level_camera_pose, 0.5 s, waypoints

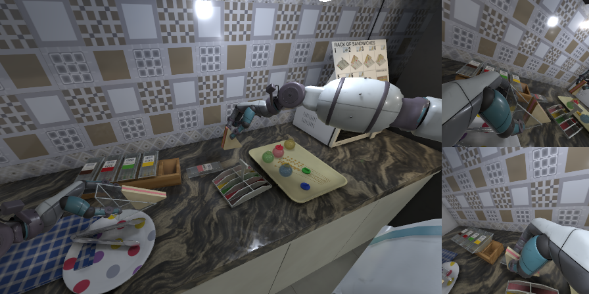R 39 347 599, -58 76 -30, -46 0 89, 6, tips 22 39 153, 24 75 155, 9 56 79. L -317 439 349, 78 55 31, 38 -1 -93, 51, tips 21 -21 153, 30 -93 155, 6 -93 155. Base. Head -34 35. Camera 595, 0 57 82, 100 0 0
R510587400442576470454500589006t500500500i500500500m500500500 L421610337578555531538499407051t500500500i500500500m500500500 B500500500 E500500

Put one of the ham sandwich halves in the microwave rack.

R527599410437570467455501589000t501506499i501494498 L440612344578555531538499407037t503461489i500526494m500514497
